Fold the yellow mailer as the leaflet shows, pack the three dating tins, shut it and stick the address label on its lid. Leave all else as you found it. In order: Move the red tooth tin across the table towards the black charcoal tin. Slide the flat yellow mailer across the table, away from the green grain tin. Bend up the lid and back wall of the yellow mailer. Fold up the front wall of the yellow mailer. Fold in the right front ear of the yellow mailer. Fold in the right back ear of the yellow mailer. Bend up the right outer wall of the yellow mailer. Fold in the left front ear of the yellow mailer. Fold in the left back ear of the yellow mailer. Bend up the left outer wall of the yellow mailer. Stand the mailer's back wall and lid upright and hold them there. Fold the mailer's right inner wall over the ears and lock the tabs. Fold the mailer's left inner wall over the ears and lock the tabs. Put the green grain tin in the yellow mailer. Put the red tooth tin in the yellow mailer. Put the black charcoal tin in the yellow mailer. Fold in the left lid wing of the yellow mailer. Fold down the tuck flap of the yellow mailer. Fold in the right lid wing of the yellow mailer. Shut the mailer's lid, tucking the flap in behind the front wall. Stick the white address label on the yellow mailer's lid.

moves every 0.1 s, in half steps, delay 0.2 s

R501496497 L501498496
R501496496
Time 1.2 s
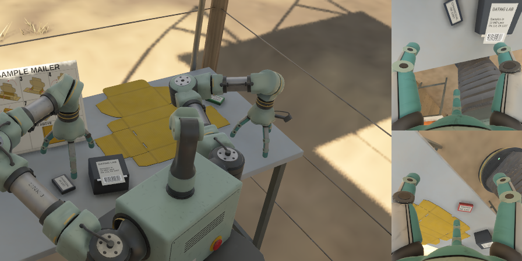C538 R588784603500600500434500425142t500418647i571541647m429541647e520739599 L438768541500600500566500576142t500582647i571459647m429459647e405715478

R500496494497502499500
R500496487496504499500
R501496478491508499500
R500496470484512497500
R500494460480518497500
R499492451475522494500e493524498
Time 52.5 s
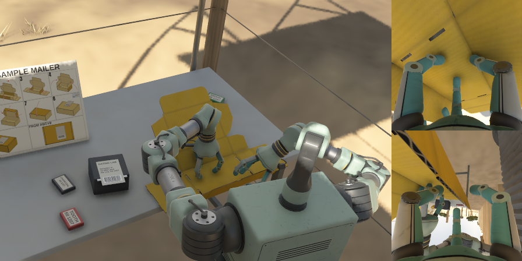C538 R579809580434574487492475403059t500463647i532519646m467519647e681779562 L547820596508600500448504585055t500536647i530482646m469482647e503759538

R498500501
R497502503 Li507497504
hold
Lt500499500
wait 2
R528500519 Li508497504
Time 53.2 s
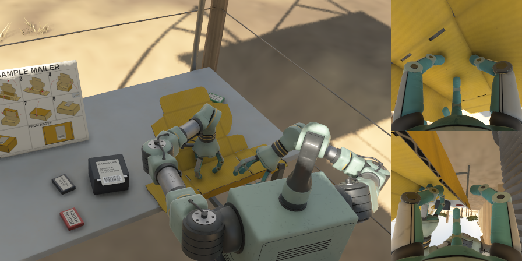C538 R579809580434574487492475403059t500463647i533519646m467519647e681779562 L547820596508600500448505585055t500536647i530482646m469482647e503759538

R559504538 Li508496504
R587506558
R596506565
R599506566 Li509496504
R598504571499498498500t500496500i503502500m497502500
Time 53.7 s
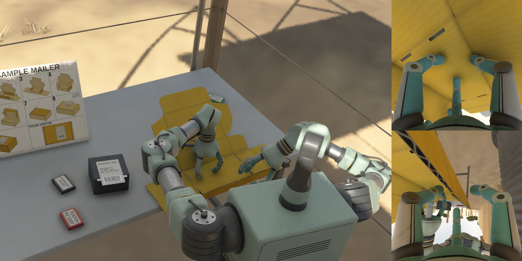C538 R586810585434574486492475403059t500463647i533519646m467519647e685777560 L547820596508600500448505585056t500536647i530482646m469482647e503759538

R592492583495488498500t500492500i506504500m494504500 Lt500498500
R584480595492474495500
R567482590487460494500i504502500
R548494572485454495500m498501500 Li510496505
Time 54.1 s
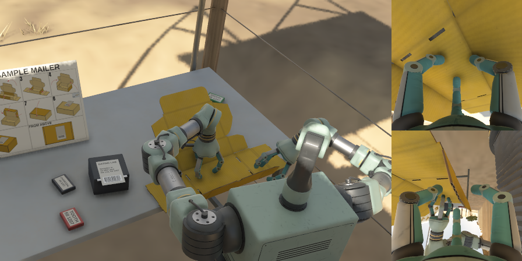C538 R601811596435575485493475404065t500459647i535520646m465520647e691773558 L547820596508600500447504585056t500536647i531482646m469482647e503759538

R521518539488464496500
R495536510 Li510496505
R468534493
R449520493
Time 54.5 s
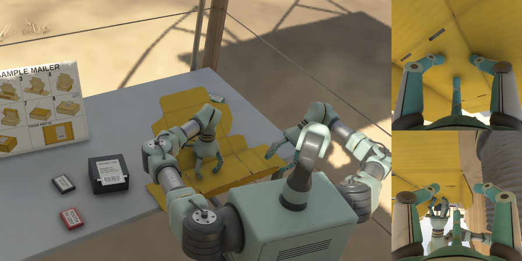C538 R610810607442574467512468406073t500455647i538522646m462522647e682767567 L547820597508600500447505585055t500536647i531482646m469482647e503759538

R439500514 Li511495504
R435486537
R425478546
R415474542
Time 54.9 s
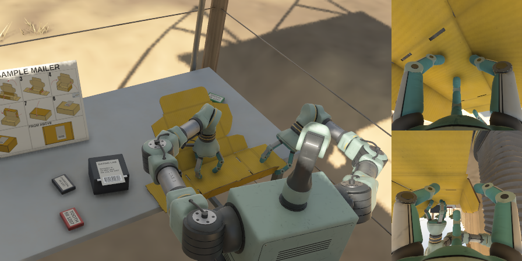C538 R605814607444574464515466407074t500455647i539522646m461522647e676769569 L547820596508600500447505585056t500536647i530483646m469482647e503759538

R408474517
R407472491 Li512495504
R413476461i498499500
R422482439 Li512495504
